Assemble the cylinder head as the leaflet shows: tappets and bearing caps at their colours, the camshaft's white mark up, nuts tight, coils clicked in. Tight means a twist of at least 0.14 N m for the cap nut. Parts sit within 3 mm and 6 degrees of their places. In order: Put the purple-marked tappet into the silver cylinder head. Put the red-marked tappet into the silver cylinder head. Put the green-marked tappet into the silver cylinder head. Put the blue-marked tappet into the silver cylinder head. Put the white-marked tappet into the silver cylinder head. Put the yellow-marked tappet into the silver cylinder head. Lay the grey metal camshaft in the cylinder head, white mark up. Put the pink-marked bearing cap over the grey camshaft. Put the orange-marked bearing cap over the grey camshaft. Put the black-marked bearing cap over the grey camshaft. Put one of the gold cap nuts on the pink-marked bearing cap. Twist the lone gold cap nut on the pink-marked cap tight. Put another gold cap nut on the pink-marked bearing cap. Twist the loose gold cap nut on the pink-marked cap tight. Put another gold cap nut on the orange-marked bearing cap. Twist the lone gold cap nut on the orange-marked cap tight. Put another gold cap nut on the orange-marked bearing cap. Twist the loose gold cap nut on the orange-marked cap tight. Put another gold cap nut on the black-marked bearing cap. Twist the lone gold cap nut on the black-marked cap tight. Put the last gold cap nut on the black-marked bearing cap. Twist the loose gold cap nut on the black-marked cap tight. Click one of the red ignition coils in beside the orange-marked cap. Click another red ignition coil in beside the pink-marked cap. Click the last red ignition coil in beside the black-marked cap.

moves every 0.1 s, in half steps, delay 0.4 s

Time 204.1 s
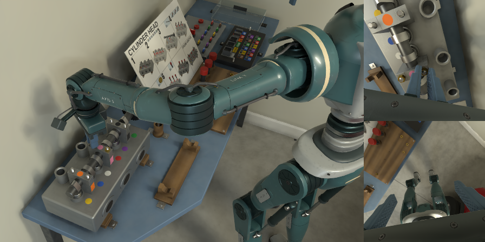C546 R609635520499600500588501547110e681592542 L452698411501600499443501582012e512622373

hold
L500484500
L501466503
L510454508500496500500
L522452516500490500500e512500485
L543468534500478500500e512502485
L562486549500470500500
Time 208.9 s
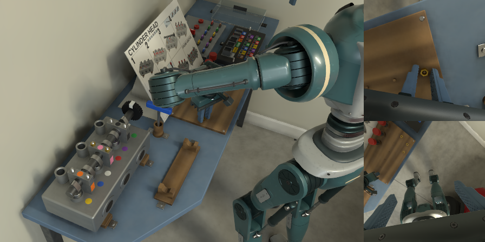C546 R609635520499600500588501547110e681592542 L537736478500600499420499440023e501650421

hold
hold
hold
L500482500
L499462497500496500500
L492442491500488500500
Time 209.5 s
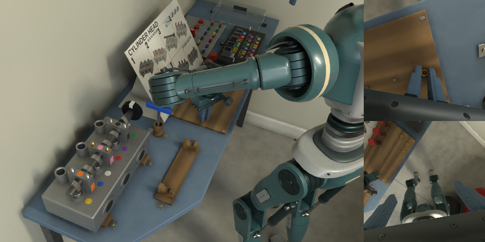C546 R609635520499600500588501547110e681592542 L537736478500600499420499440012e501650421

L487430483500478500500
L477434473500470500500
L472446465500464500500
L467462461500462500500
L466472459498462499500
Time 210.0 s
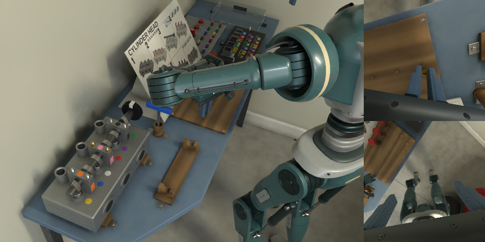C546 R609635520499600499588501547110e681592542 L536727477500600499424499435012e500647418

L466478457498462499500
L466482459500462500500
L466484459500462500500
L464482456500462500500
L464482456500462500500
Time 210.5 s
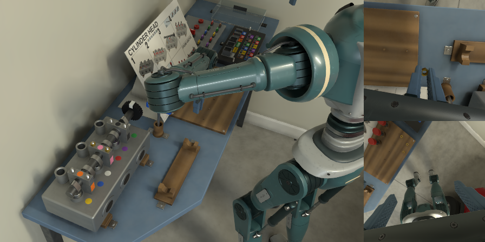C546 R609635520499600499588501547110e681592542 L528715467501600498449499414012e499638404

L464482458500462500500
L464482458500462500500
L464482458500462500500
L466482457498462499500
L464482456498462499500e526480454
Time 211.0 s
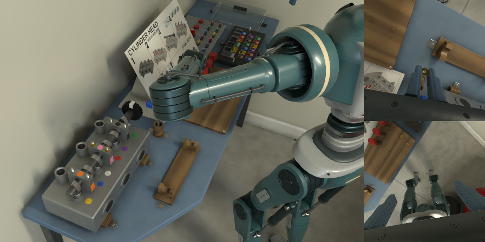C546 R609635520499600499588501547110e681592543 L519710456501600499483499401012e503629389

L464482458500462500500
L464482458500462500500
L466482459499464502500
L464482458499462502500
L464482458500462500500
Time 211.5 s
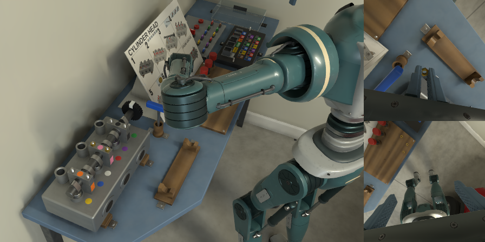C546 R609635520499600499588501547110e681592542 L509705445502600499518498402012e509622377

L464484458500462500500
L464484458500462500500
L463484460500462500500
L461486459500462500500
L461488459498462499500
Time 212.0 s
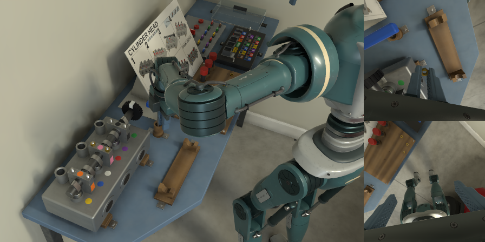C546 R609635520499600499588501547110e681592542 L500701434501600499551498414012e517617368

L460488461498462499500e516498484
L458488462500462500500e513502487
L458488462499462502500
L458490462499462502500
L458492462500462500500
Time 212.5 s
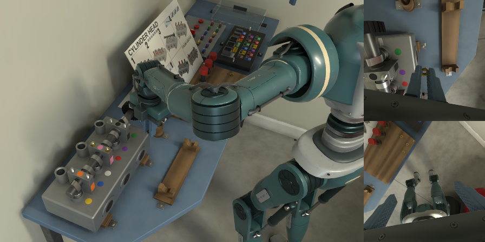C546 R609635520499600499588501547110e681592542 L490697423502600499578498438012e522613363

L457492464500462500500
L457492464500462500500
L457492466500462500500
L455494465499462502500
L455496465499462502500
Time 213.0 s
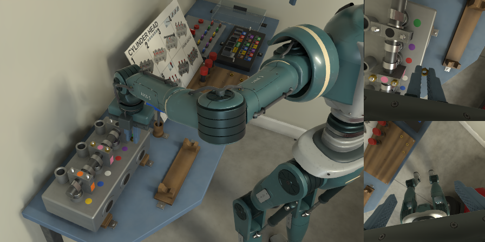C546 R609635520499600500588501547110e681592542 L478694413502600499595498469012e525613361

L454496467500462500500
L452496467500462500500e486514510
L452496467498462499500
L452498469500462500500
L452498469499462502500
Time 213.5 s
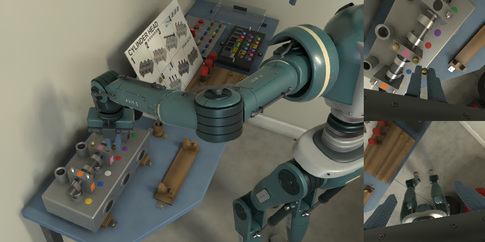C546 R609635520499600499588501547110e681592543 L466692404501600499600499504012e524613362

L450500468499462502500
L449500470500462500500
L451500471500464500500
L458500475499468502500
L469500481499474502500
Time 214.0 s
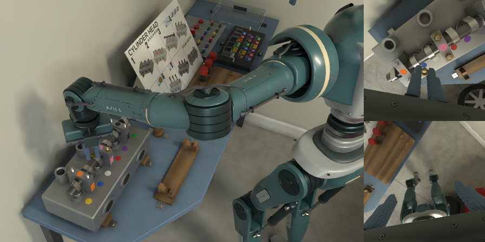C546 R609635520499600500588501547110e681592542 L453692395502600499592499538012e519616366

L482500490
L493500496500496500500
hold
hold
L502512501498496499500
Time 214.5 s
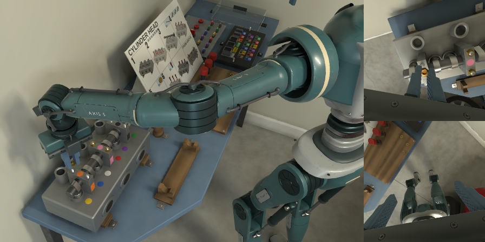C546 R609635520499600500588501547110e681592542 L443692389501600500577499563012e513619372

L500522500498490499500
L500522500500492500500
L501518498
L500516500
L500514500500506500500
